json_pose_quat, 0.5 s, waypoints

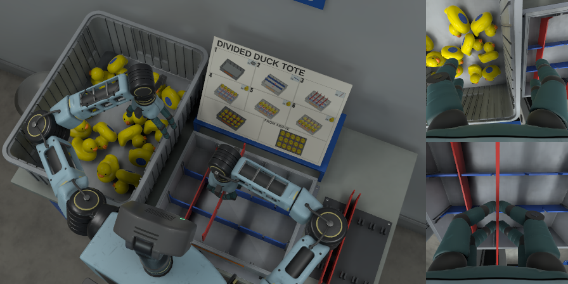R 366 16 156, 0 -1 -100, 14 -99 1, 0, tips 18 -6 130, 19 7 130, -19 7 130, -19 -6 130. L 410 292 255, 0 0 -100, 0 -100 0, 112, tips 19 66 131, 19 -66 131, -19 -66 131, -19 66 131. Base. Camera -103 -261 1699, 34 23 -91, 53 -85 -1
{"right": {"position": [0.366, 0.016, 0.156], "rotation": [0.003, 0.997, 0.072, -0.002], "gripper": 0.000, "thumb": [0.018, -0.006, 0.130], "index": [0.019, 0.007, 0.130], "middle": [-0.019, 0.007, 0.130], "ring": [-0.019, -0.006, 0.130]}, "left": {"position": [0.410, 0.292, 0.255], "rotation": [0.001, 1.000, 0.000, -0.001], "gripper": 0.112, "thumb": [0.019, 0.066, 0.131], "index": [0.019, -0.066, 0.131], "middle": [-0.019, -0.066, 0.131], "ring": [-0.019, 0.066, 0.131]}, "base": [0.000, 0.000, 0.000]}

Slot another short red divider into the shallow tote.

{"right": {"position": [0.364, 0.024, 0.153], "rotation": [-0.002, 0.997, 0.072, 0.000], "thumb": [0.018, 0.017, 0.116], "index": [0.019, -0.028, 0.103], "middle": [-0.019, -0.029, 0.102], "ring": [-0.019, 0.028, 0.103]}, "left": {"position": [0.410, 0.291, 0.255]}}
